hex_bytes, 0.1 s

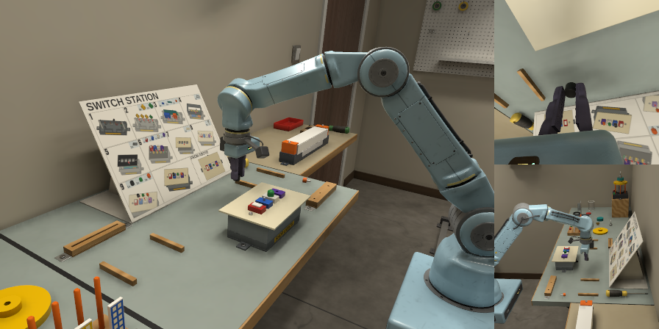R -12 353 885, 1 100 0, -57 0 -82, 18. Camera 437, 2 34 94, 100 -5 0

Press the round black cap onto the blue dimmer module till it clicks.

8D684D7B3805806A03FFF
